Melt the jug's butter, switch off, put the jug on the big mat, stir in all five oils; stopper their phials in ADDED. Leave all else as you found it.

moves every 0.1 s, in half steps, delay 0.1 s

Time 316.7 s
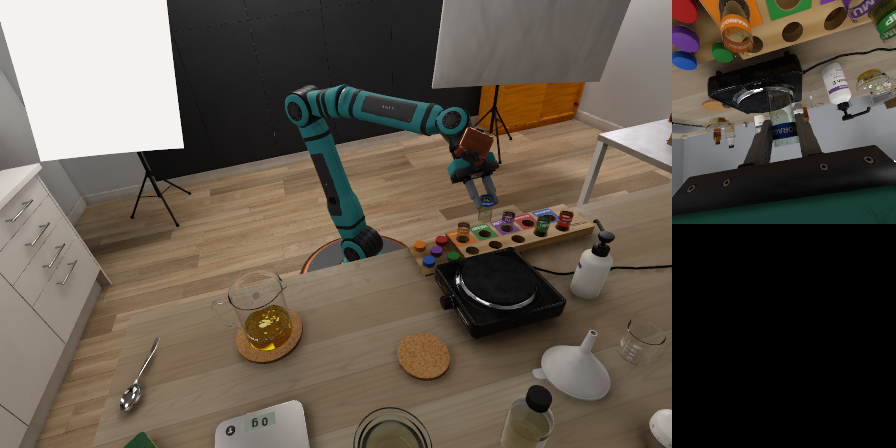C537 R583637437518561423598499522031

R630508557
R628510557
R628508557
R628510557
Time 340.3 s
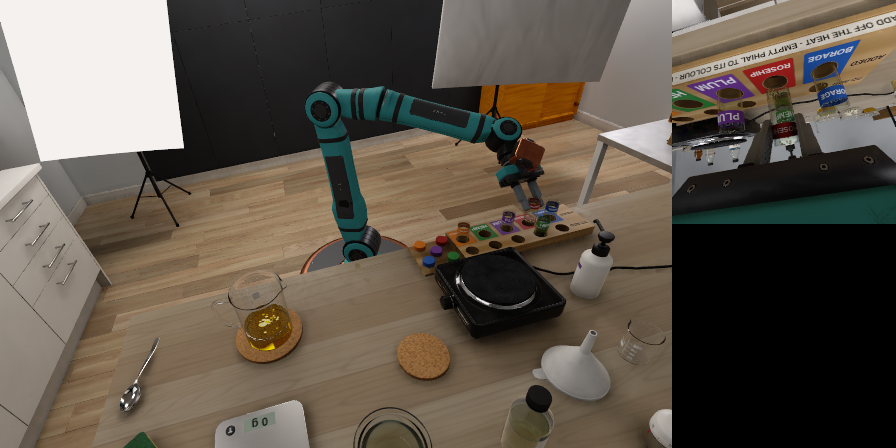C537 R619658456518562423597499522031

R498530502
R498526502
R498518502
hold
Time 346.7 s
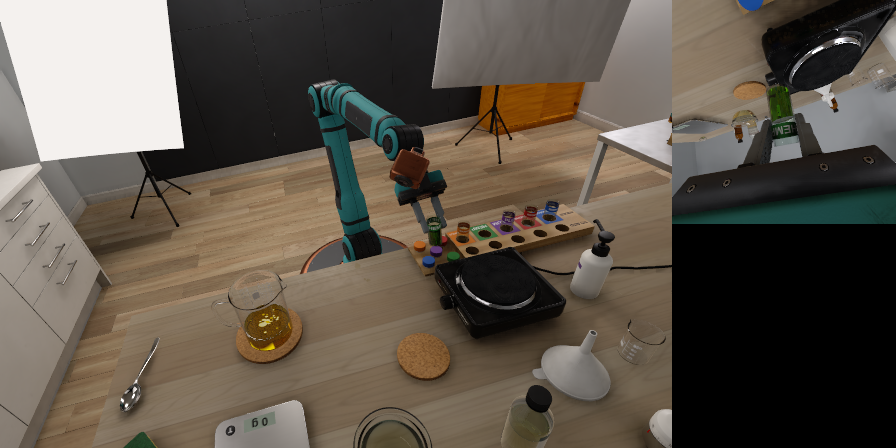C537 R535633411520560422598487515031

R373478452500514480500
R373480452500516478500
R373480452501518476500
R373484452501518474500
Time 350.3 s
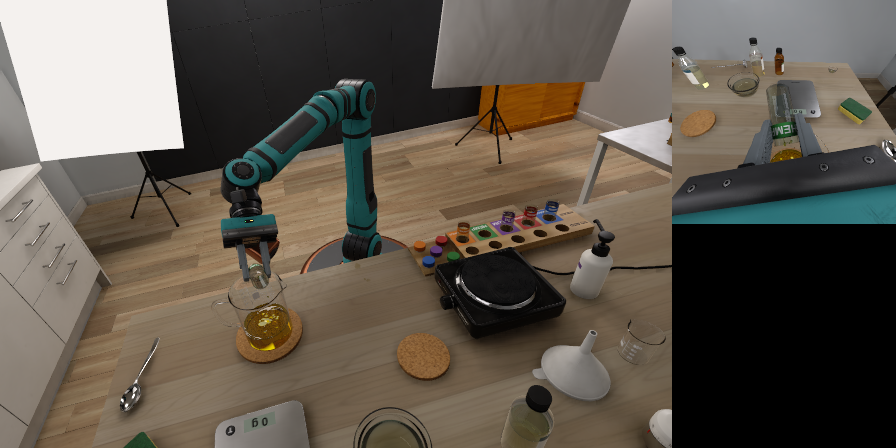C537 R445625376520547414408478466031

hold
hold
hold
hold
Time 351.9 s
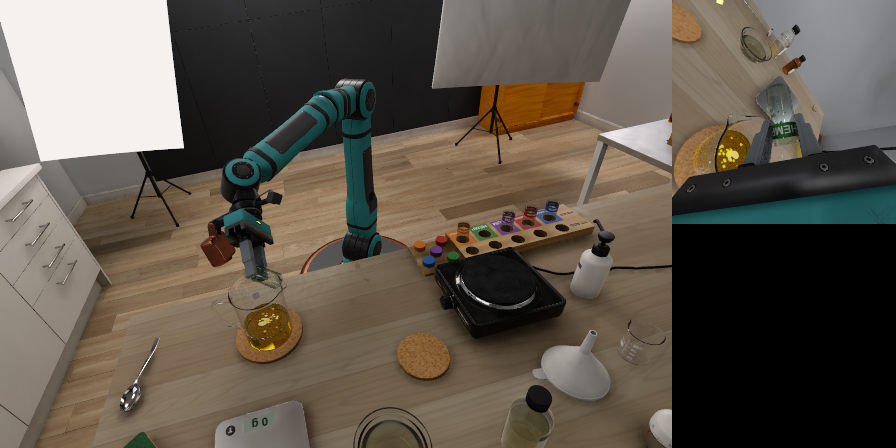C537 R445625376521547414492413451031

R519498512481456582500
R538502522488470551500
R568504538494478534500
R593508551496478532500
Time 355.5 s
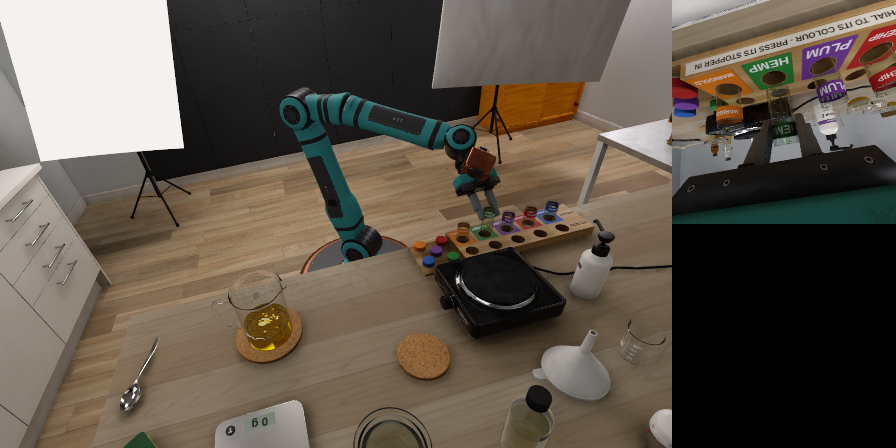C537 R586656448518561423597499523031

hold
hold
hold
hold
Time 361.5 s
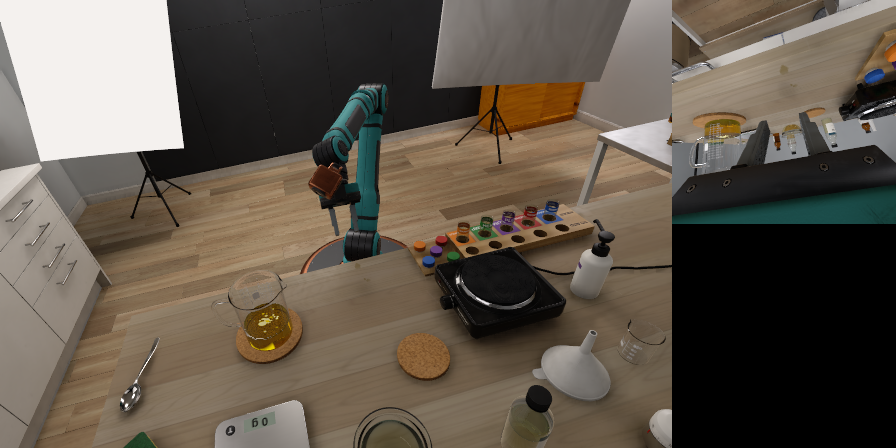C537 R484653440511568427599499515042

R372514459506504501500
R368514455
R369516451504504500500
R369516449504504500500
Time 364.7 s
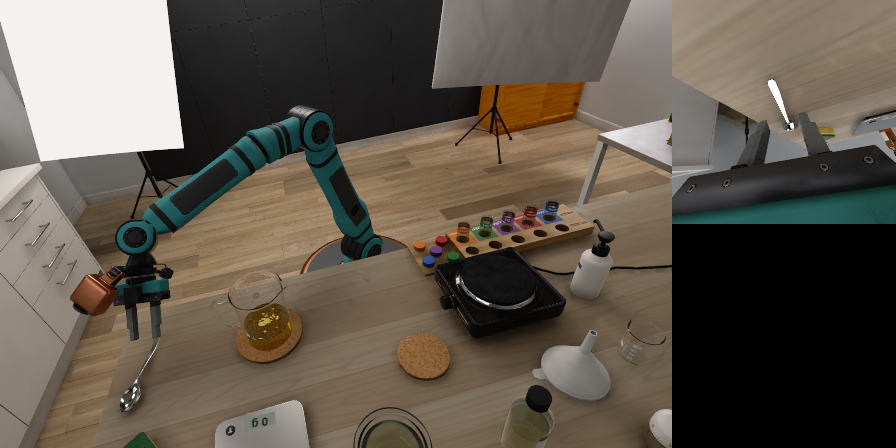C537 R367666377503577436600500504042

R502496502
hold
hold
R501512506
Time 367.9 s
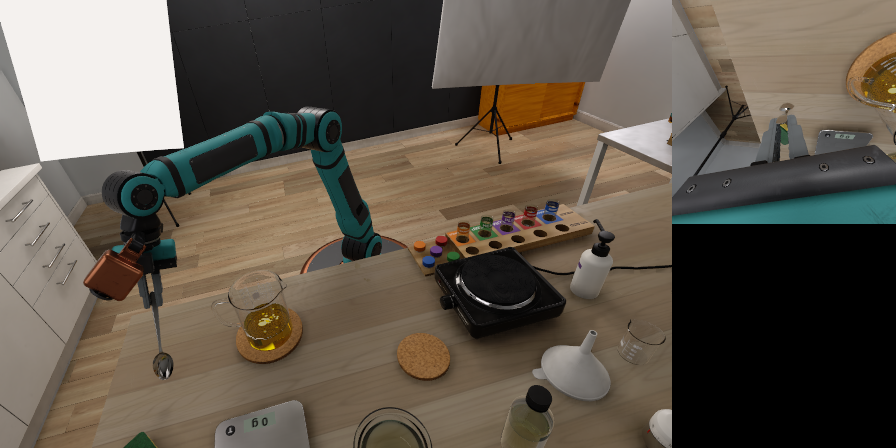C537 R391631372488595471588523541012

R560426501529476525500
R558428502529476525500
R558432504530476523500
R558434506530478523500
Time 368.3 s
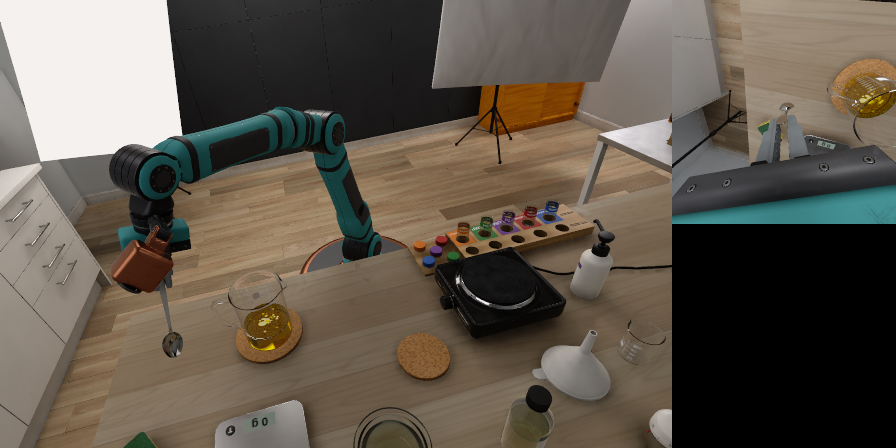C537 R401619372476596486577527557012

R559440509530478523500
R559444511529478525500
R559448513529476525500
R559450515529476525500
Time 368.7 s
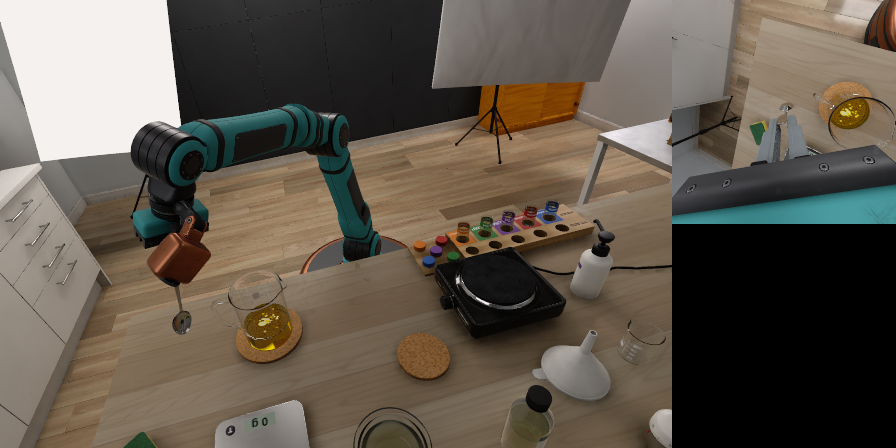C537 R411609373463593499564526572012

R558454519529476525500
R558458519529478525500
R558462521530478523500
R560464523530478523500
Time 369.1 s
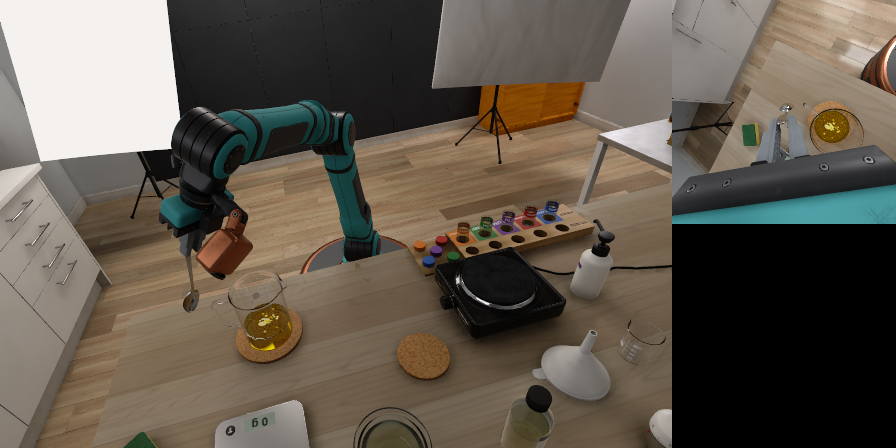C537 R421601376449585509549521585012

R560468525530476523500
R559472527529476525500
R557476527529476525500
R555478526530478523500
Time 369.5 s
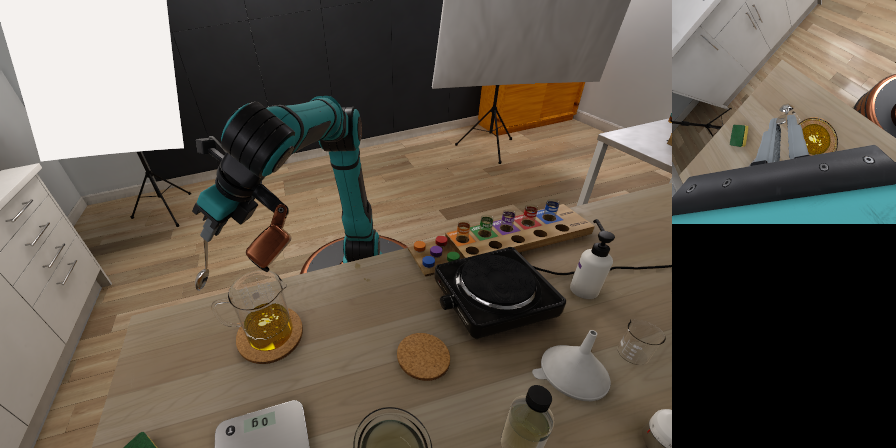C537 R431596379435575515534510594012

R546492521522484519500
R530508515515490512500
R517512510507494507500
hold
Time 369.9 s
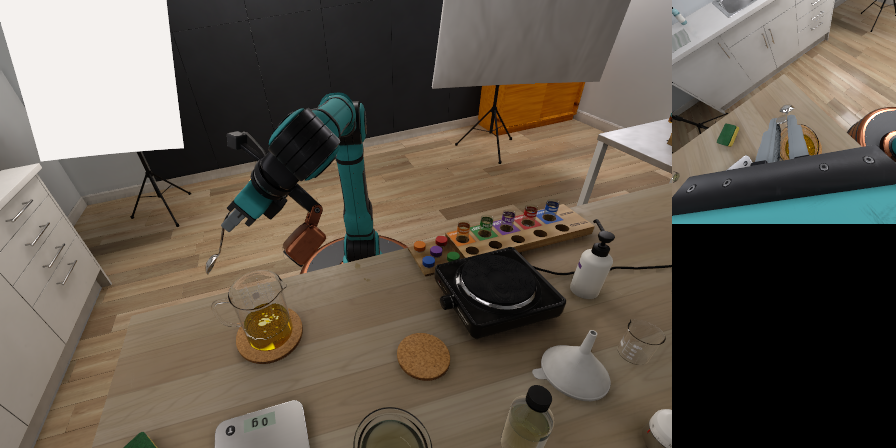C537 R438596383426565518524501597012

R504500502
hold
hold
R502496502498500496500
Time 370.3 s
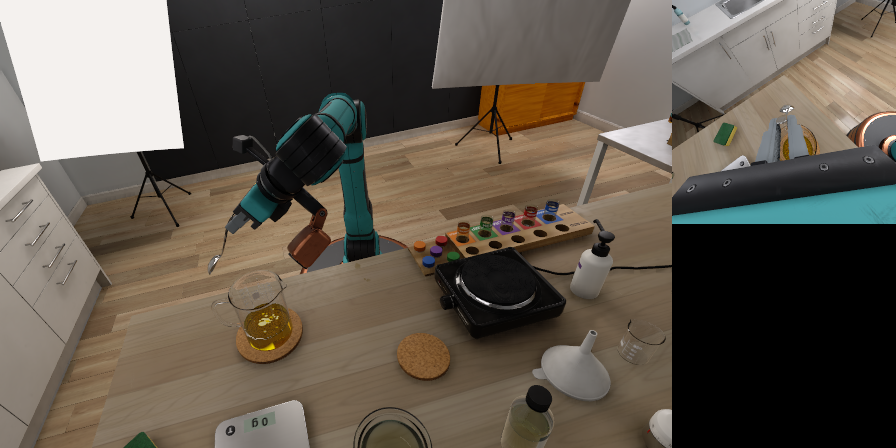C537 R439597383425564517523500597012

R502496502497498490500
R502498502496498477500
R502498502495496469500
R504498502494494463500
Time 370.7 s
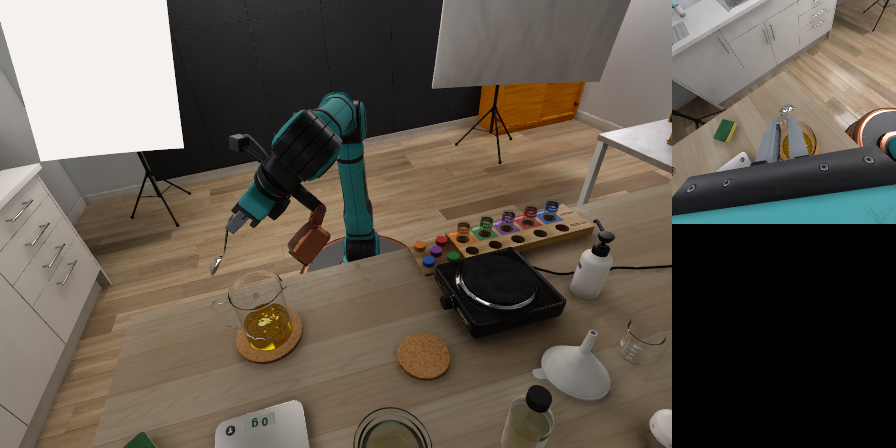C537 R439597382431571516522500598012

R504496502492494461500
R506494503490494461500
R504494502491494459500
R506494503492494461500
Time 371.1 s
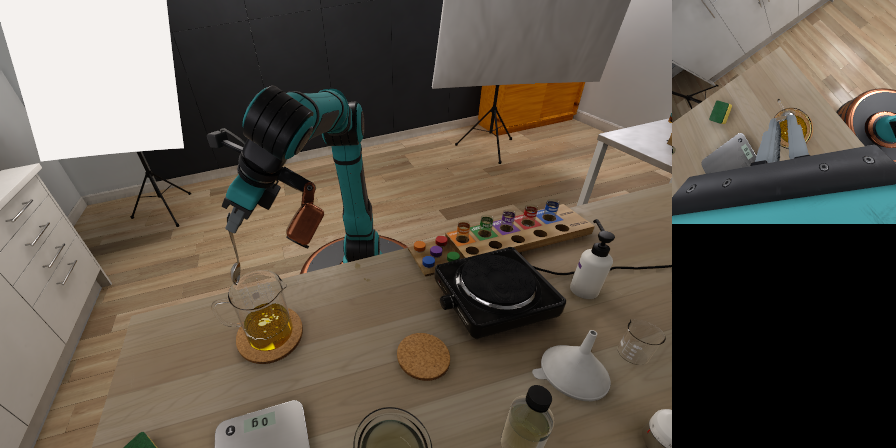C537 R439597382449586510518500598012

R506494505492494461500
R504494502495496469500
R504494502496498477500
hold
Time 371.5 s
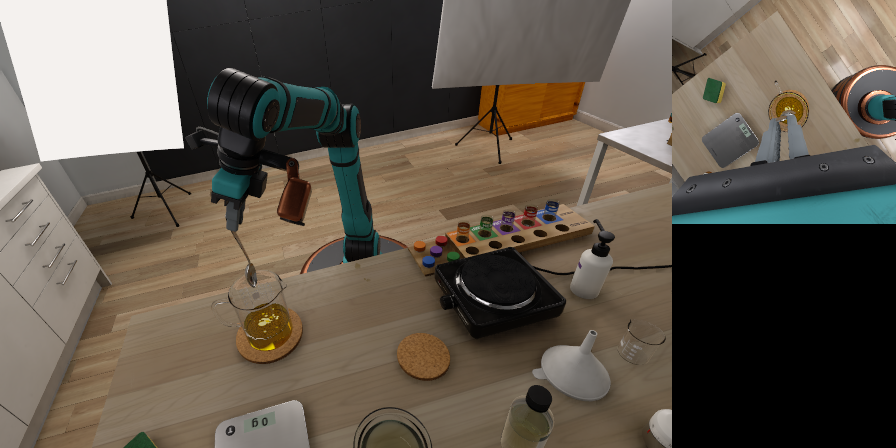C537 R440596382469595505515500599012

R504498502498500496500
hold
hold
hold
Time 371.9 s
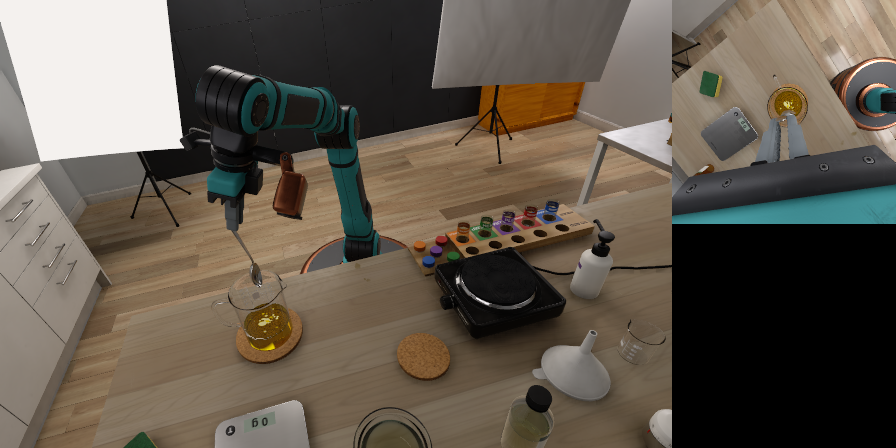C537 R440596382472596504515500599012

hold
hold
R491526505
R483560506
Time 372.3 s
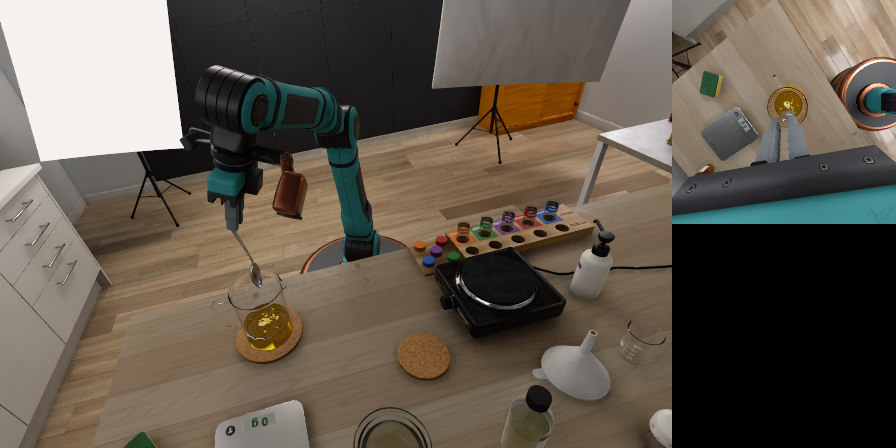C537 R440596382472596504515500599012

R483594506
R493612505
R502622504
R502624502
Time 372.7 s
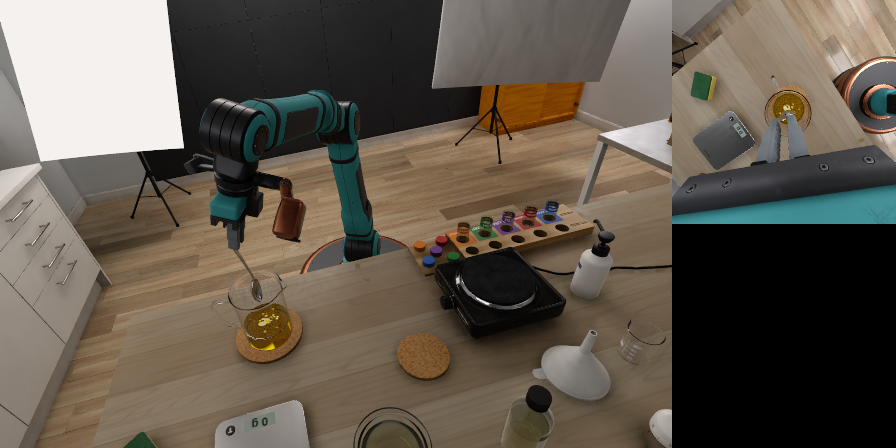C537 R437613383472596504515500599012

R496608498
R493586491
R505554476
R521528470
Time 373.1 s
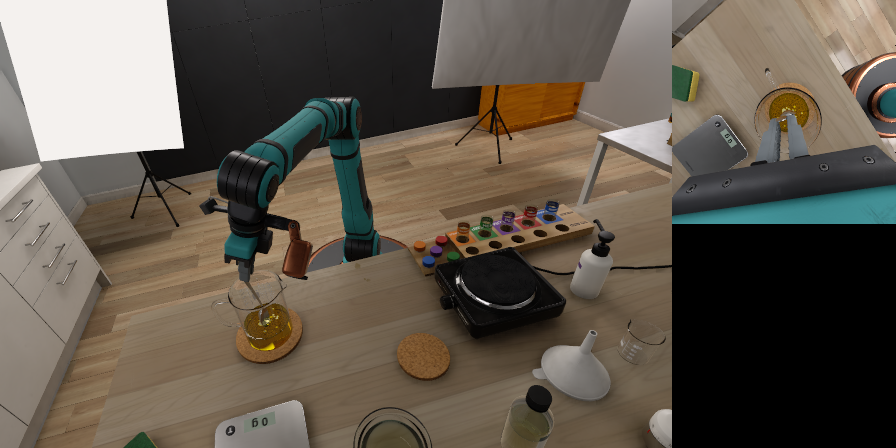C537 R436632381472596504515500599012

R537510490
R542502521
R524496551
R501494561
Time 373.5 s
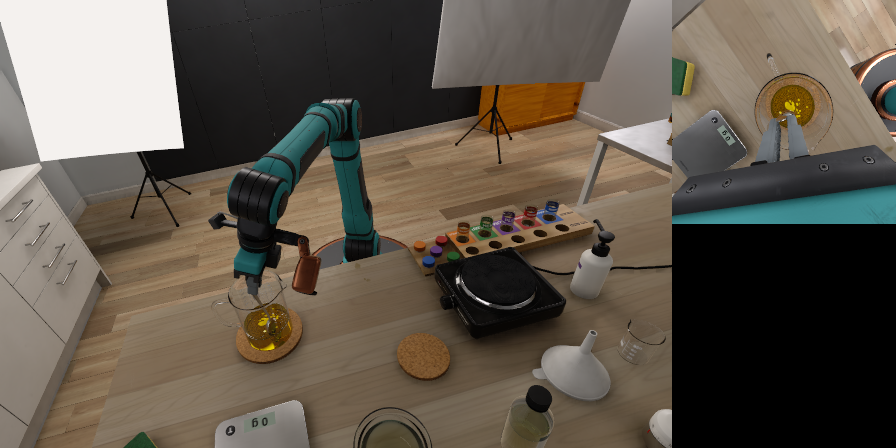C537 R441635379472596504515500599012

R470496549
R450498529500500498500
R444498498
R453496471
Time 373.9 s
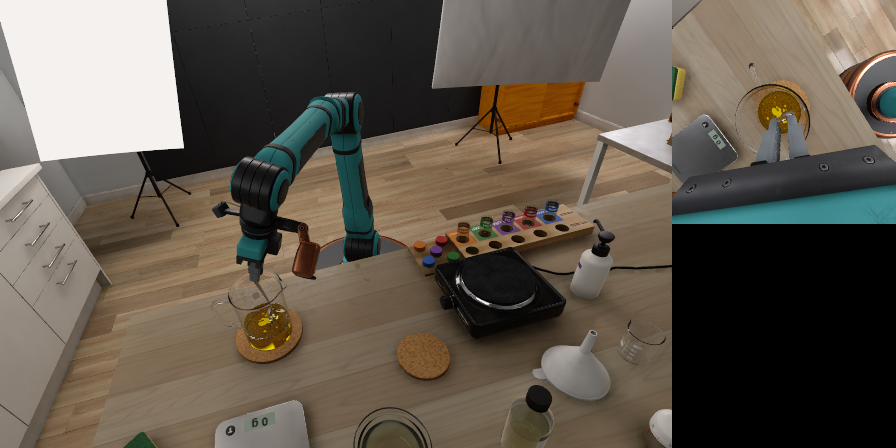C537 R437634388473596504515500599012

R479496451
R506496444
R535496458
R553496480
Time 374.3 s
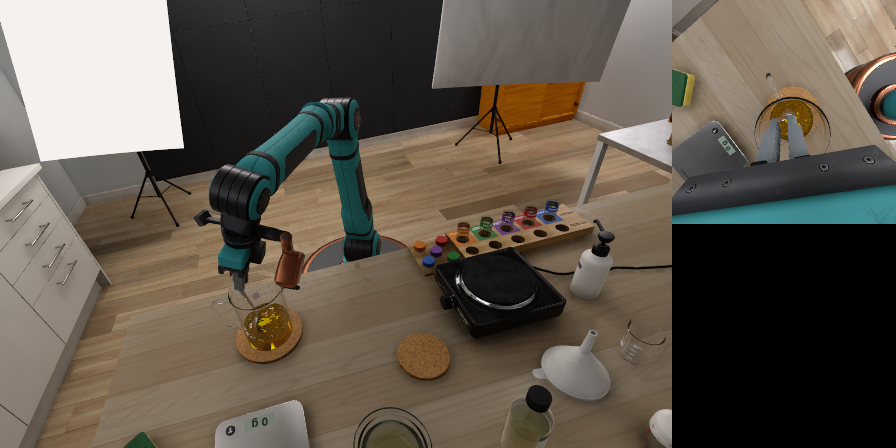C537 R434634379473596504515500599012

R557496512
R550496538
R522496555
R495498560
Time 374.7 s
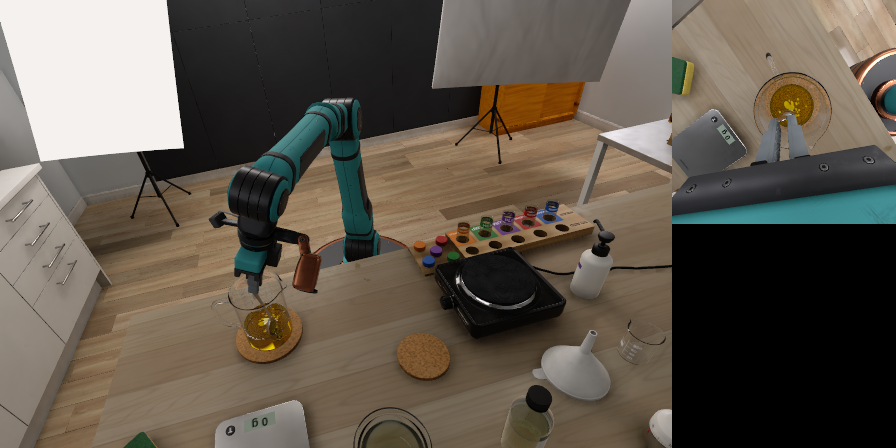C537 R442634381472596504515500599012

R465498546
R447498524
R445498492
R456498465
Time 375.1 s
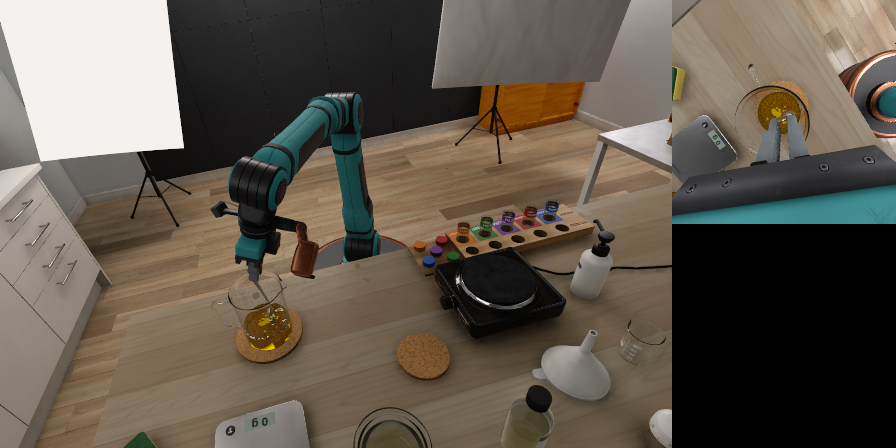C537 R436634388473596504515500599012

R484498448
R512496445
R540496462
R556496486
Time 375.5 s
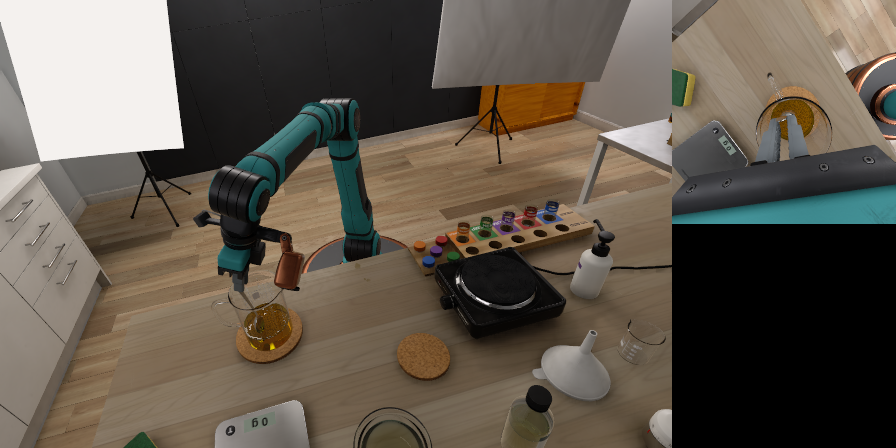C537 R434634379473596504515500599012

R556496518
R546494541
R518496556
R490496557
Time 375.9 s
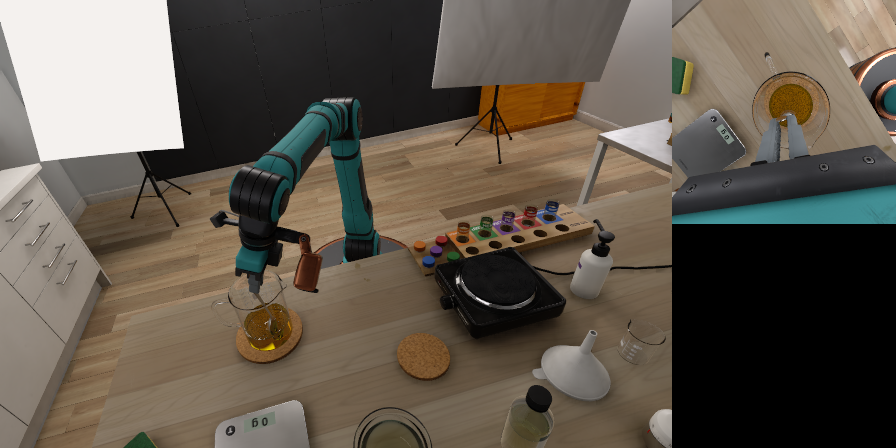C537 R442634382472596504515500599012

R461498542500500500500
R446498518
R445498486
R460498461
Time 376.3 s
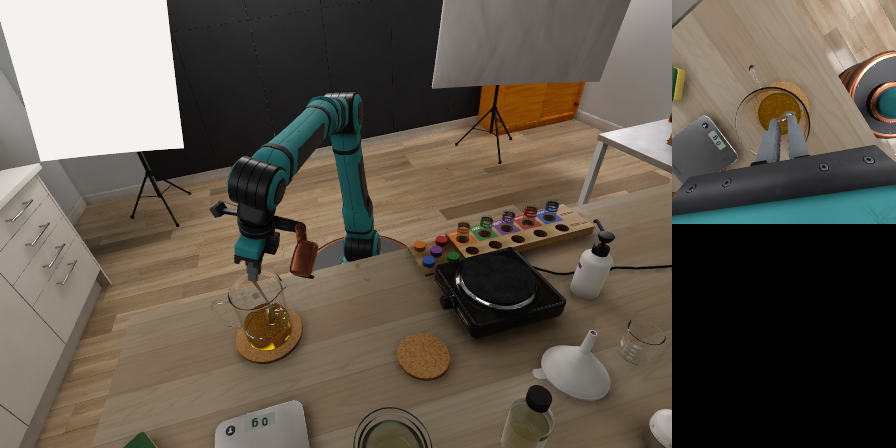C537 R436634388473596504515500599012

R490498449
R518496448
R544496467
R557496490
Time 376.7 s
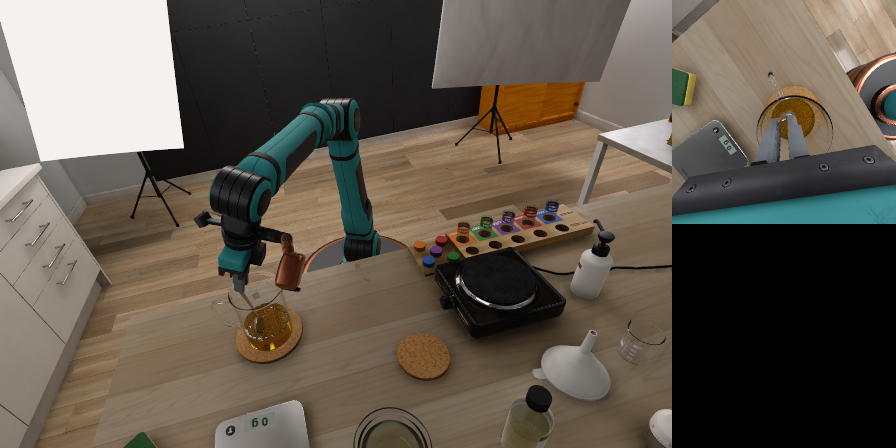C537 R433634380472596504515500599012

R556496522
R541496547
R509498559
R482496556
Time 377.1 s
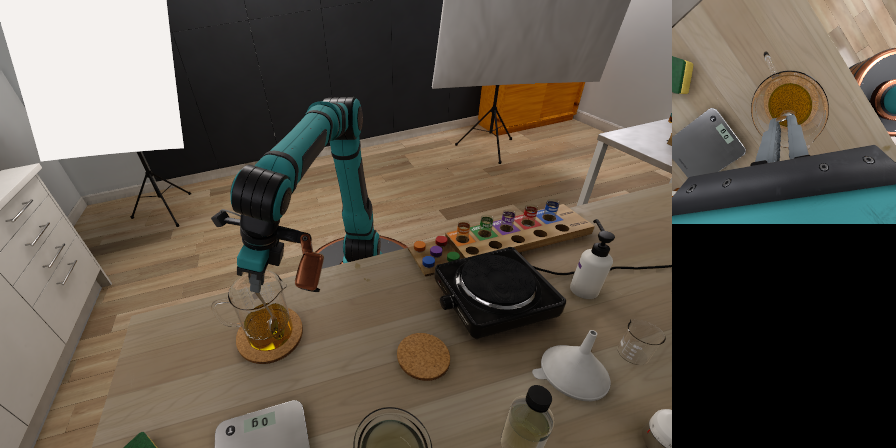C537 R443634382472596504515500599012

R456496537
R444498512
R450498480
R467498456
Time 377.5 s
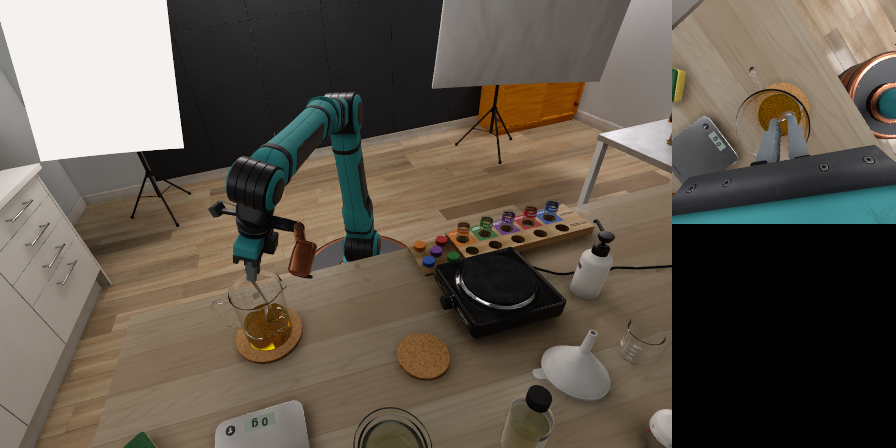C537 R435634387473596504515500599012

R496496445
R524496448
R548496471
R557496498
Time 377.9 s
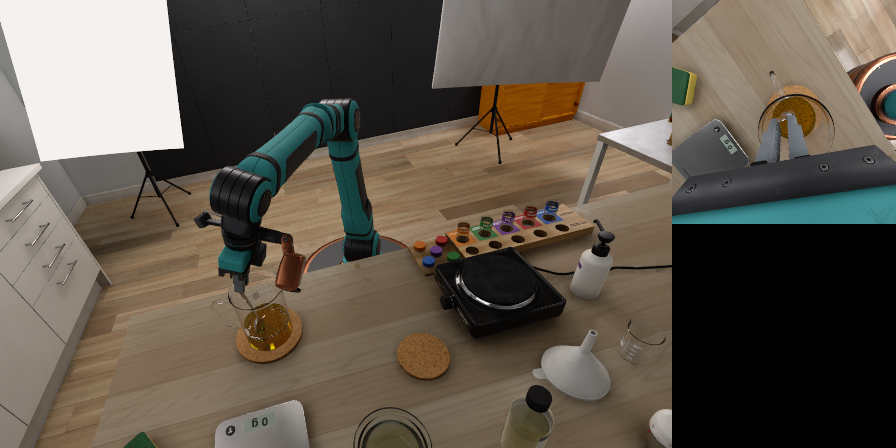C537 R435634378472596504515500599012

R543496531
R519496550
R503498545
hold
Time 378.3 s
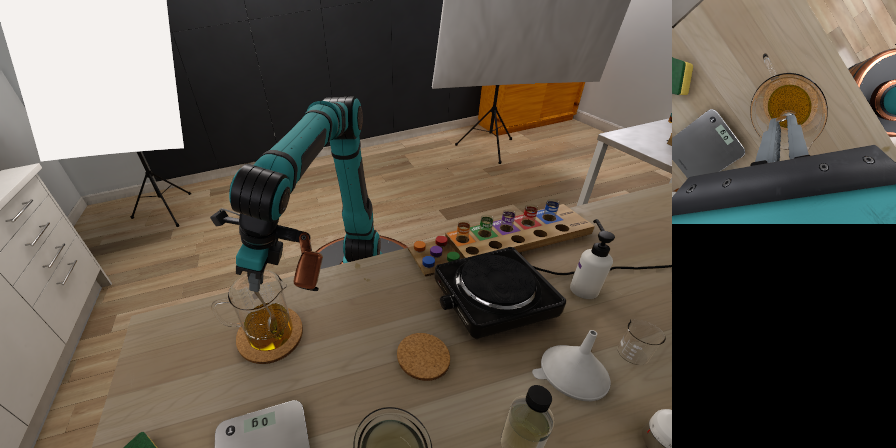C537 R441634383472596504515500599012

hold
hold
hold
hold
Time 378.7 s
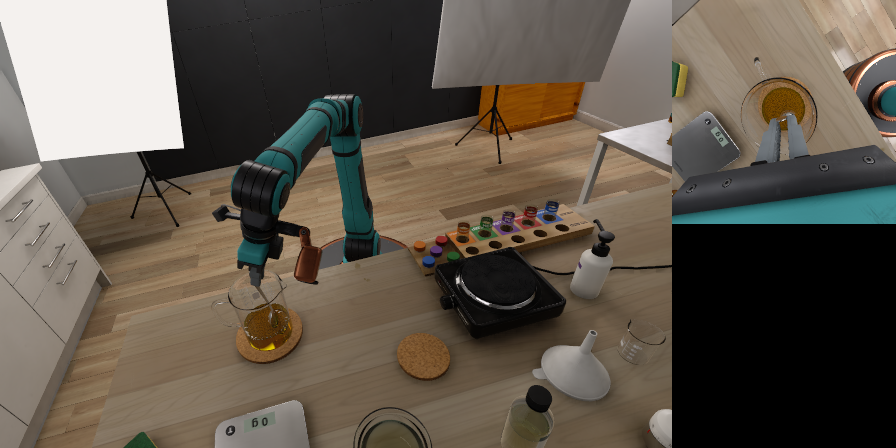C537 R441634384472596504515500599012

hold
hold
hold
hold
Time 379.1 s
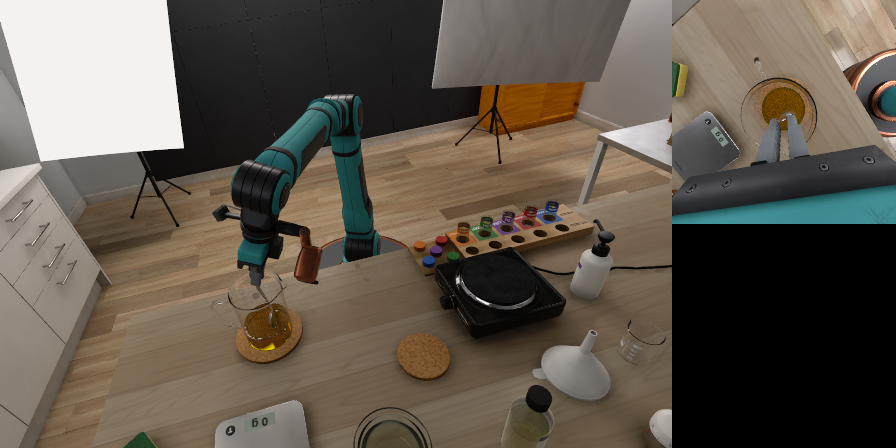C537 R441634384472596504515500599012

hold
hold
hold
hold
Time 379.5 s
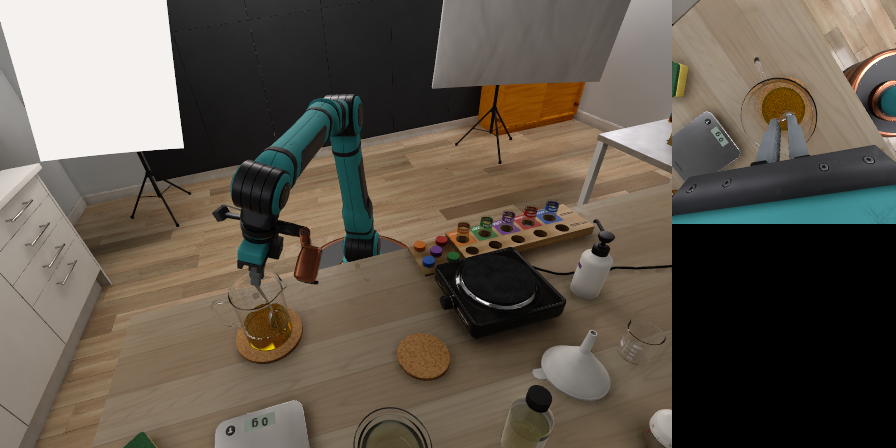C537 R441634384472596504515500599012

hold
hold
hold
hold
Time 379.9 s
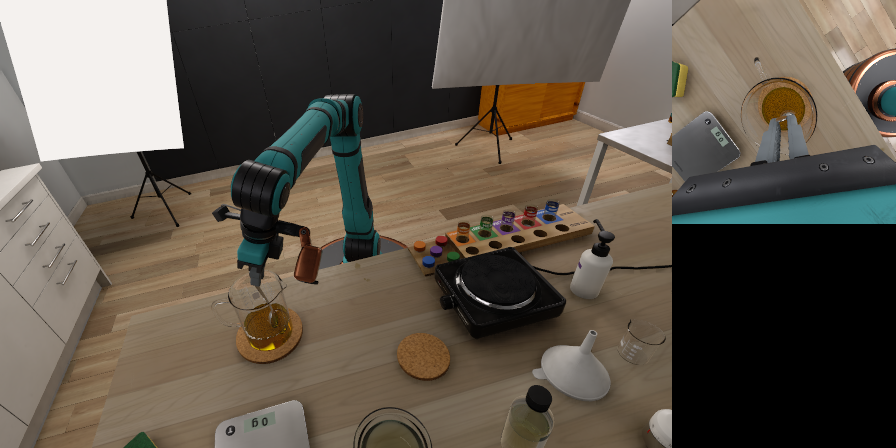C537 R441634384472596504515500599012

hold
hold
hold
hold
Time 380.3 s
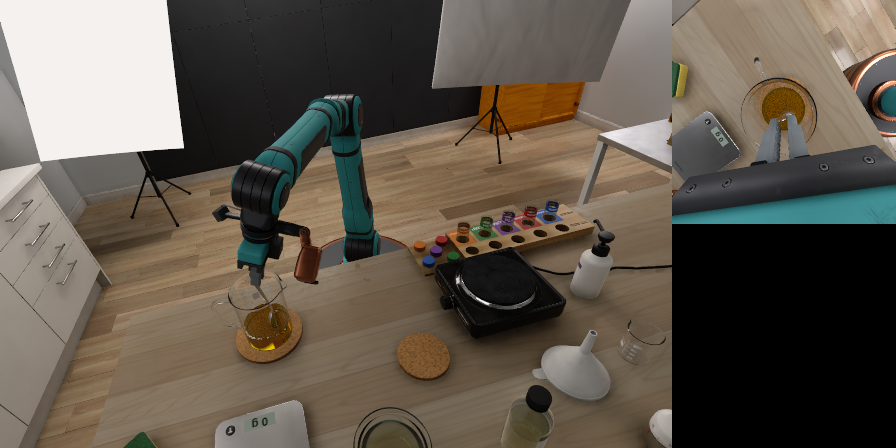C537 R441634384472596504515500599012

hold
hold
hold
hold
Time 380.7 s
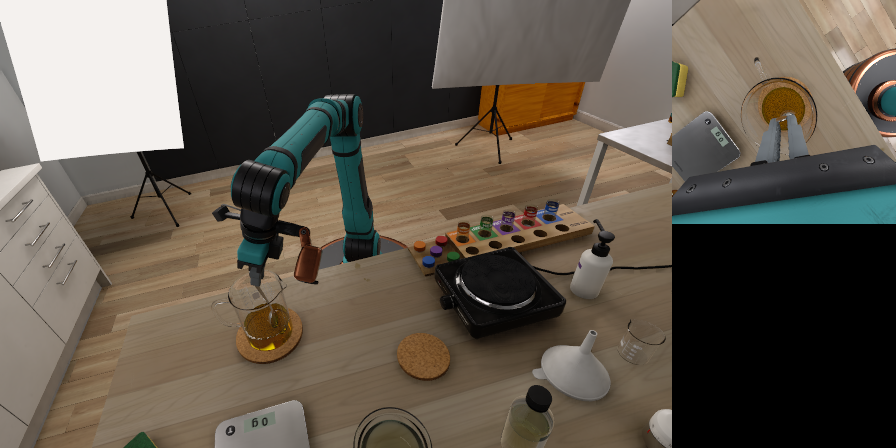C537 R441634384472596504515500599012

hold
hold
R500476502
R500452502
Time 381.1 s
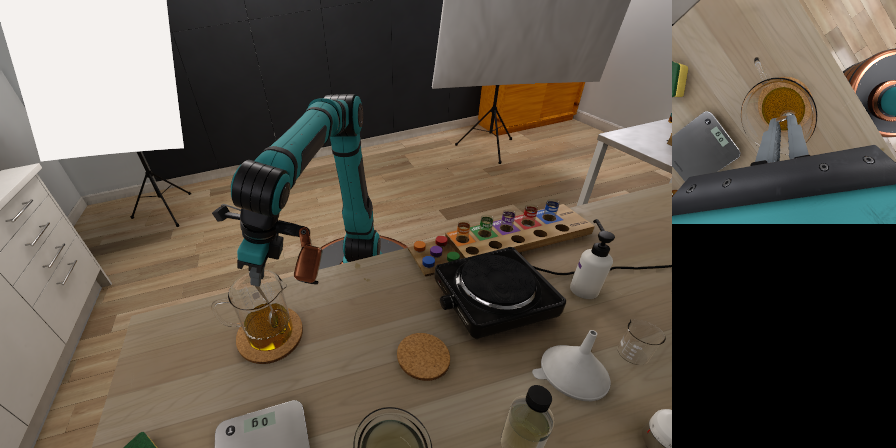C537 R441634384472596504515500599012

R502414504
R502388504
R502368504
R502362502
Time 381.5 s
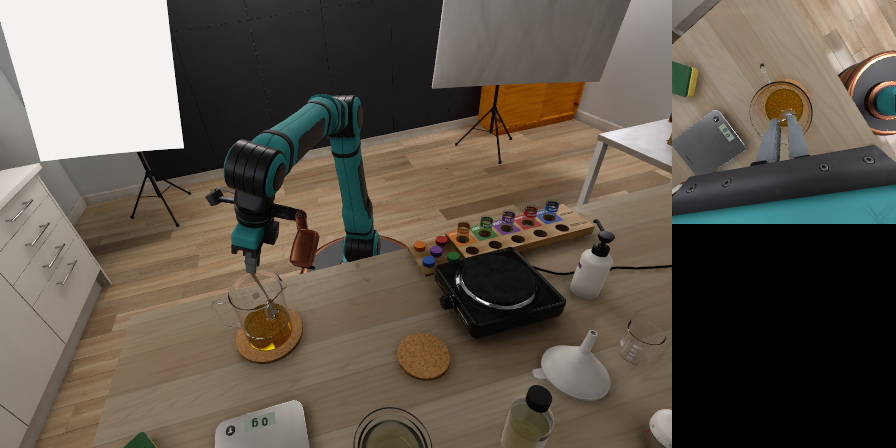C537 R441620384473596504515500599012

R500360502
R493368505500504500500
R464402514498516498500
R429444522494530495500
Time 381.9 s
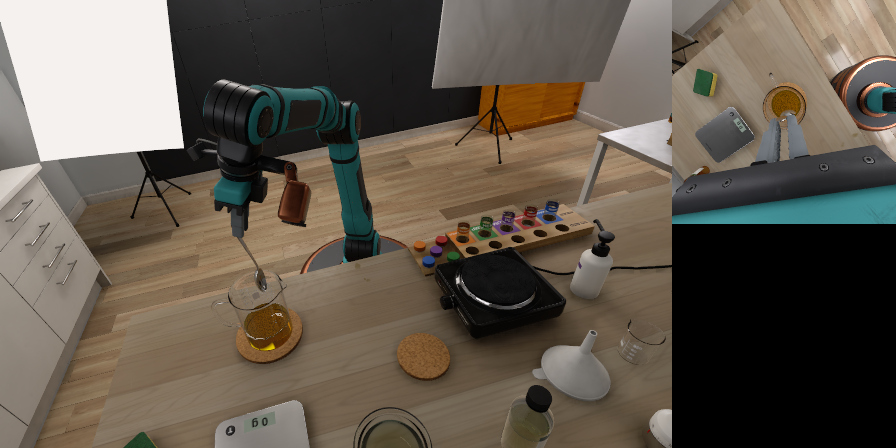C537 R440599384473596504515500599012

R402484527492540495500
R395508524492544495500
R397522519492544495500
R400526509493544493500
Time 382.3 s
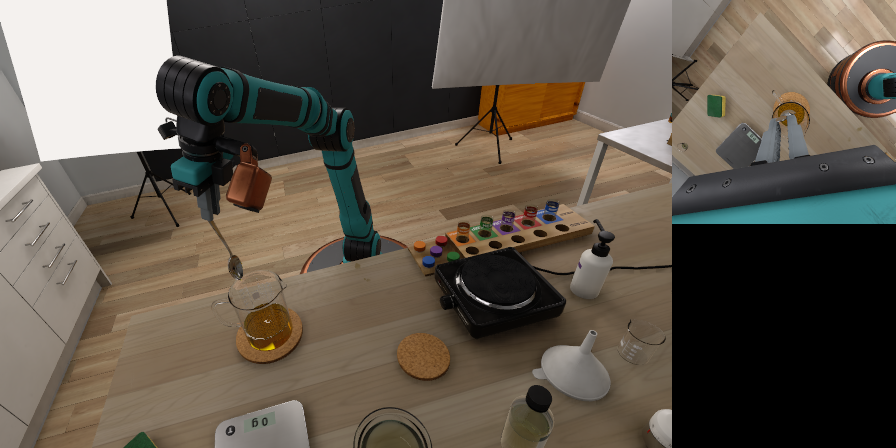C537 R424594388478597506538503592012

R401530501493546493500
R404534493491546493500
R409538486491546493500
R414538478491544493500
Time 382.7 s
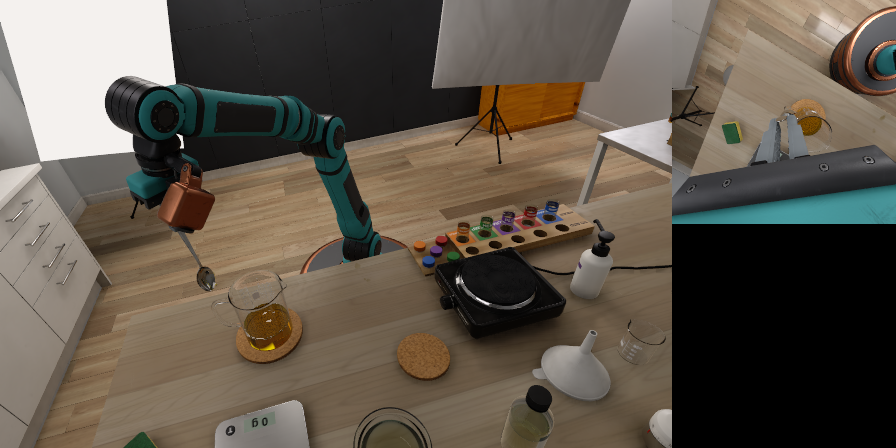C537 R406600388484599506562505578012

R417542469493544493500
R418546461493546493500
R423548453492546495500
R426550445491546495500
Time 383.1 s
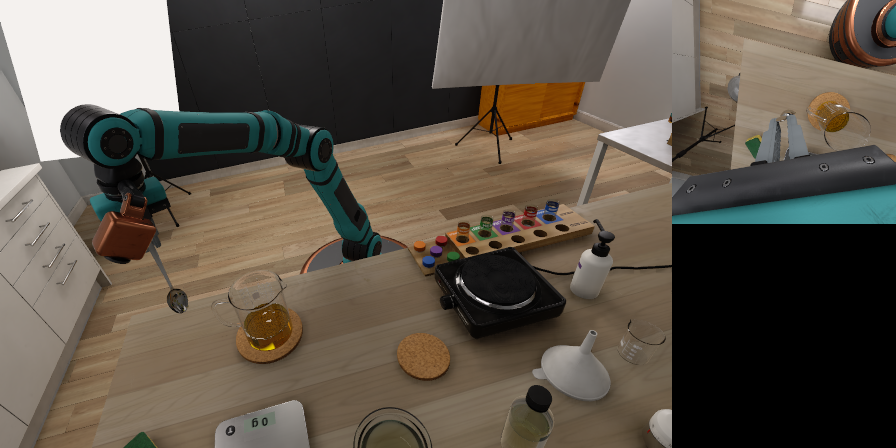C537 R393606383490599505579505561012

R430552438491544493500
R431556430491544493500
R436560420493544493500
R439564413493544493500
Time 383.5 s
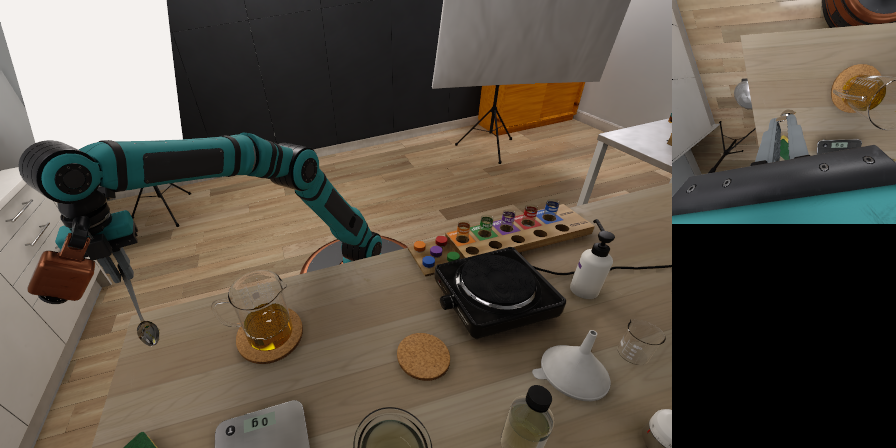C537 R379617370496600502594504533012

R446572411493542493500
R455580418493538493500
R470576444494526495500
R487562470496514500500
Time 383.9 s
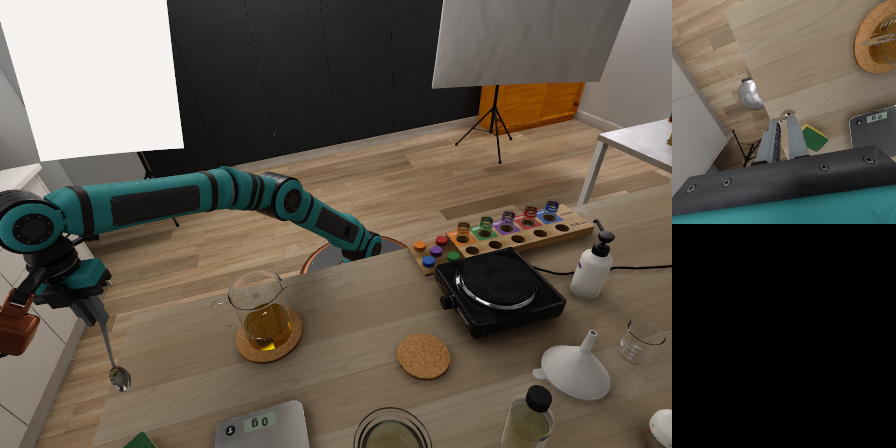C537 R369631354500600499600500508012

R497534492
R502512500498502502500
hold
R500500502
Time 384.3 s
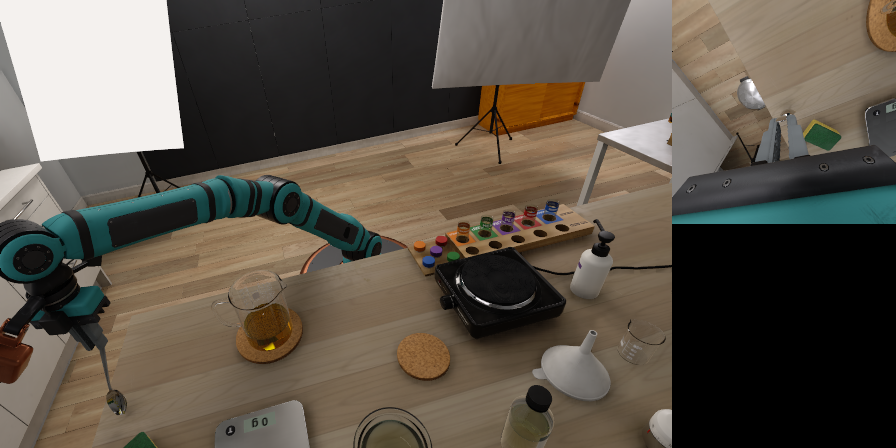C537 R368637352500600497600500504012

hold
hold
hold
hold
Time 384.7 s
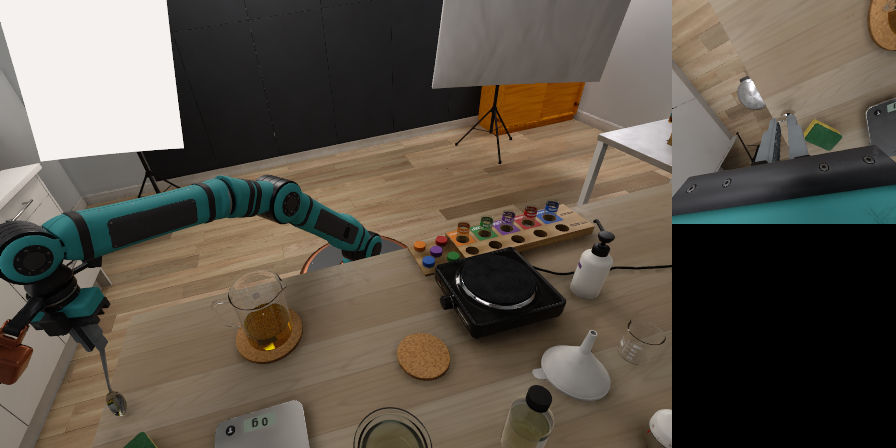C537 R368638352500600497600500504012

hold
hold
hold
hold
